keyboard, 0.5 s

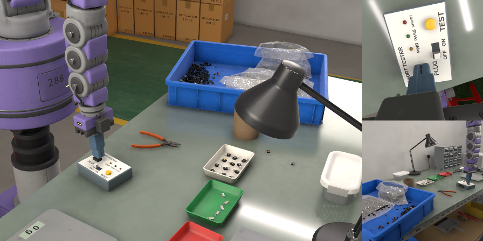R -215 734 1107, 5 100 -5, -66 -1 -76, 0. Base. Camera 798, 1 49 87, 100 -2 0

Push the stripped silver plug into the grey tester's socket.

> d1 f5 s1 i3 j3 x1
